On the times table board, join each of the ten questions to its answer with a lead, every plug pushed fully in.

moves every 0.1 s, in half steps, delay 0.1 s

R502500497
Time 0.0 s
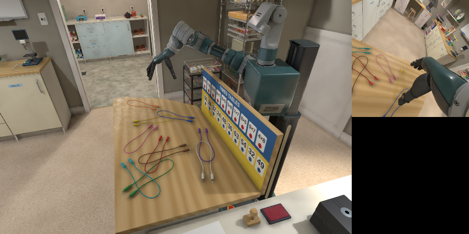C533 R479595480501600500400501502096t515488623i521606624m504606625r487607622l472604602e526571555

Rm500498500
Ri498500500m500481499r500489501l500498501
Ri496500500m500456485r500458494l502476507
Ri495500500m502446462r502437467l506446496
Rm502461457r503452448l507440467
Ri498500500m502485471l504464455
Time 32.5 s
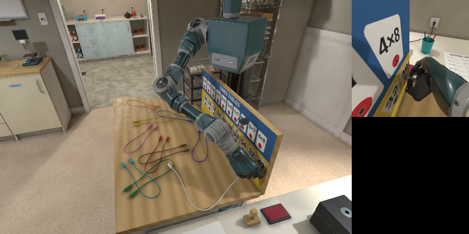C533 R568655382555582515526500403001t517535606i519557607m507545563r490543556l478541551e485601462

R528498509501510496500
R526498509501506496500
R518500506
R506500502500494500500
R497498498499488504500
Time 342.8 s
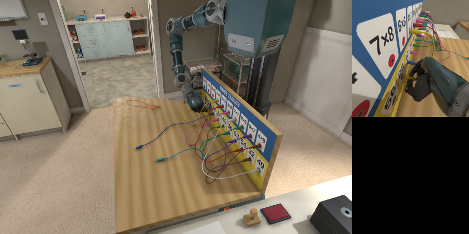C533 R536655498555583509517500401001t517535606i519556608m506545563r490543556l478542551e499555569

R525500507502512491500t504522486r499500500
R528498506502510491500m500500499
R532498507502508491500
R537498508502506494500r500500499
R538498506501504496500
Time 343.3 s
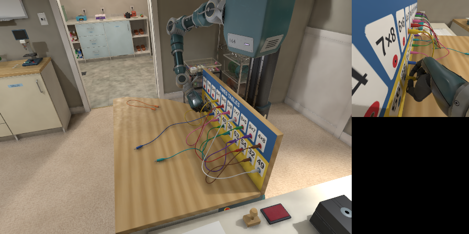C533 R538655499560580505509500400000t515535605i519556608m506545563r489543557l478542551e500555571

R534498505
R522498501500496500500
R507500498500492503500
R505500496500492503500
Rt507521487i505479484l501500499
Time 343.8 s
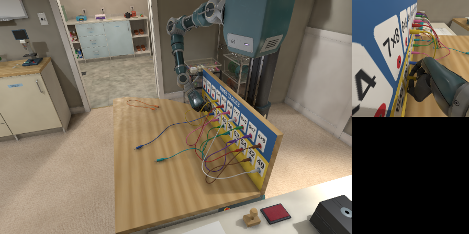C533 R539654499560580506509500400000t513536605i518556608m506545563r490543556l478542551e500555571

R507500498
hold
R501500498
hold
hold
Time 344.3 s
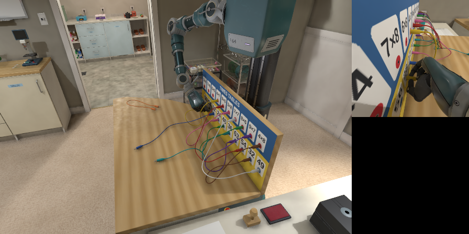C533 R539655499559580507511500401000t514536606i519556608m506545563r490543556l478542550e500555570

hold
Rt506522486
Rt506517490i504483488m500500502r500500501l500499501
Rt504506496i501496495m500499506r501497503l501499503
Rt503495501i499508499m500499510r500498506l501497506
Rt503492502i499510500r500499509l500498505
Rt502491503i499510501m500500505r500500508l500499503
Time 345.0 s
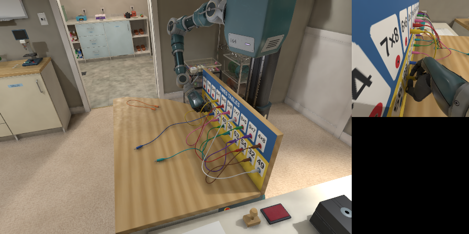C533 R539655499559580507511500401004t517533606i518560607m506543571r490540561l479539555e500555570

Rt500496500i499504500r500500506l500500502
Rm500500503r500500504
Ri500499500l501500502
R494490495m499500502
R479476491
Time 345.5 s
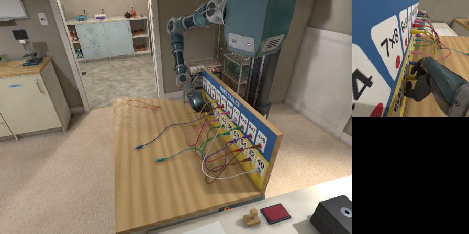C533 R539654499559580507511500401012t517527606i517566608m507543574r490540568l479539559e500555570

R454460485499496502500r500500499l500500501
R433450479499488504500m500500499r500500498
R411446475499472512500
R396448471497456518500
R390452466493444520500r500500499
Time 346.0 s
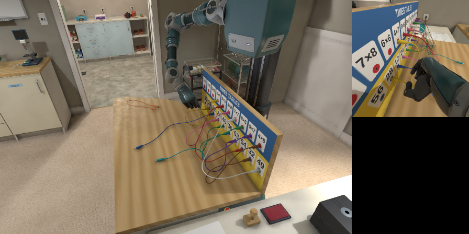C533 R522643495553584513524500403012t517527606i517566608m506543574r490540567l479539560e497550570

R393458462491438518500
R405466456492432517500
R419476448492430514500e444546415
R432486441493428510500e441544400
R441492435494428505500
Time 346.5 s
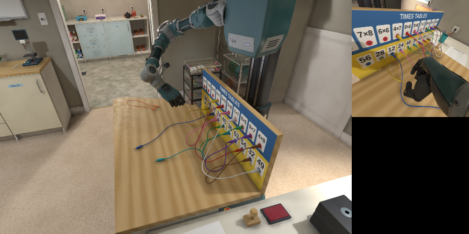C533 R496635484528591529573500432012t517527606i517566608m506543574r490540566l479539560e486558556

R451496432495428504500
R456500432495428504500
R464504432498426503500
R468508430499426502500
R470510430499428502500
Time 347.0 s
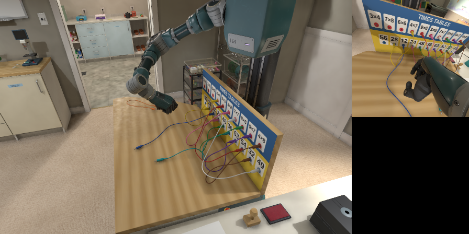C533 R482635467504593535600500490012t517527606i517566608m506543574r490540566l479539560e475567526

R475514431499428502500e483486377
R481518433502428501500e483466374
R482522434502428501500e492462376
R487526435502428501500e507472382
R491528436502428504500e521486393
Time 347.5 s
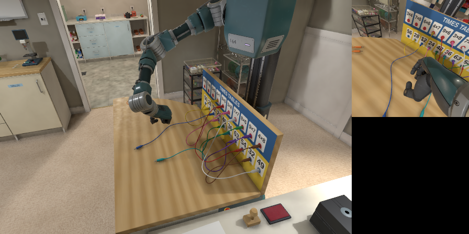C533 R475640449482593531585499552012t517527606i517566608m506543574r490540566l479539560e471564493

R498534436504428505500e533502404
R504538435504430505500e539512412
R508542436502430507500e543514420
R510546437503428510500
R513548440503428510500
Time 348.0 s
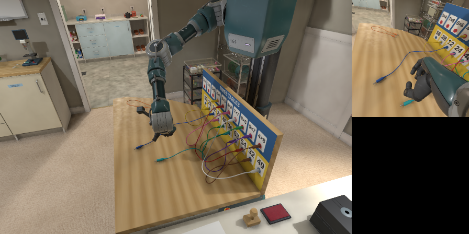C533 R473649431463592515537500593012t517527606i517566608m506543574r490540566l479539560e480564468

R513550440501430508500e547532458
R511550446500440507500e544544478
R510554460498452506500e542552491
R507548475498470506500e537548501
R506538489498486503500e531540506
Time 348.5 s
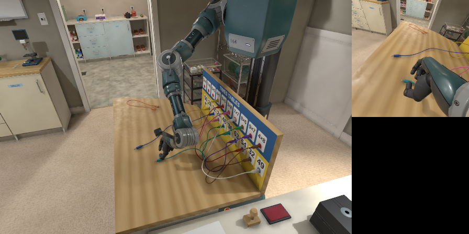C533 R475662417454589494485499599012t517527606i517566608m506543574r490540566l479539560e492572459

R504522498e518526506
hold
R502502501
hold
R503500502500500500500
R499506512500494500500
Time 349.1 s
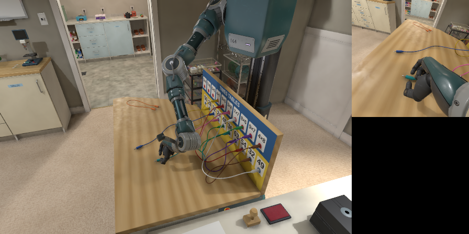C533 R475667416454588491482500598012t517527606i517566608m506543574r490540566l479539560e496578460

R496516522502486501500
R497524520502488501500
R500528513500494500500
R500524503
R503520500
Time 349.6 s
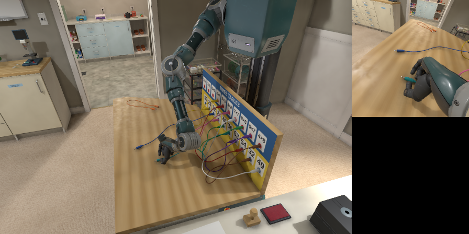C533 R474671420454588488475500597012t517527606i517566608m506543574r490540566l479539560e495580463

R503514500
R502510501t500502500i500498500
R503506500t500505500i500495500
hold
Ri501495500
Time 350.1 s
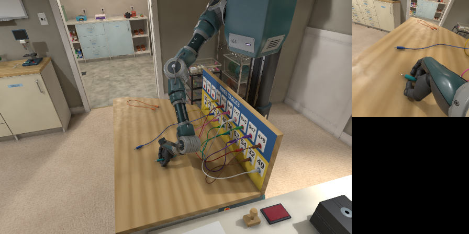C533 R474675420454588488474500597009t517529606i518564608m506543574r490540566l479539560e498582462

R502500501t500502500i501495500
Rt500502500i501495500
Rt500502500i500495500
Rt500503500i500499500
R503504500t500502499i500496498r500500499
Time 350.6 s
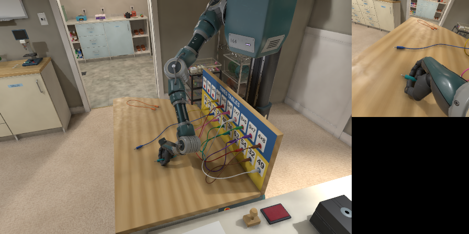C533 R475675420455588488474500597002t518533607i519557608m506543574r490540566l479539560e498582462

Rt500506497i501493496m500500497r500500497l500500498
R502504501t501509495i502490494l501500497
R502504501m500500497r500500497
R502504501m500500497r500500497l501501497
R503506500i502491496m500500497r500500497
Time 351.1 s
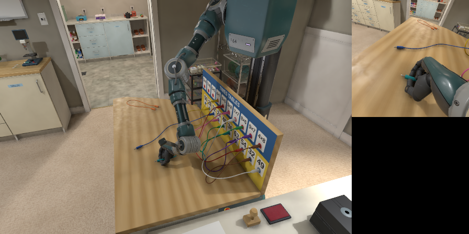C533 R474675420454588488474500597000t518535605i519556607m506543571r490540563l479539557e498582462

Rm500500497r500500497l500500498
Rm500500497r500500497l500500498
hold
Rm501500497r500501498l500501498
hold
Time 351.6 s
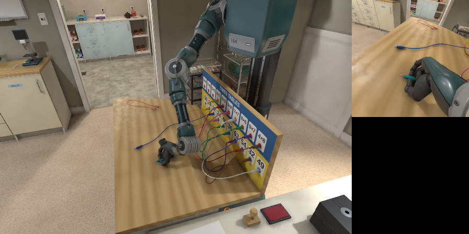C533 R475675420454588488475500597000t519535605i520556608m506543566r490540559l479540553e498582461

hold
Rm500501499r499501499l500501499
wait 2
R500492500m500501499r500501499e494502511
R500476500e484498518
R500456503500502500500t500507497i500492496r500501499e469482517
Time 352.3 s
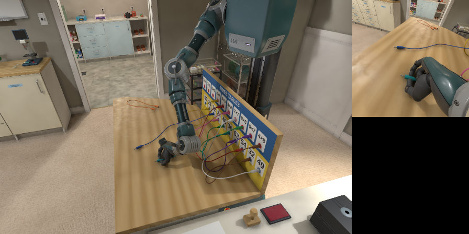C533 R475674420455588488475500597000t518535606i520556608m507545563r490542557l478541551e498582462

R502438507500508500500t500504498i499494497r500501499e462470514
R504428518500522497500i499495497e459468517
R503424530500538497500t500505498i500494497
R500428540501552496500t501506497i502493496e463470522
R501434546500560493500t501507497i502492496e459458517
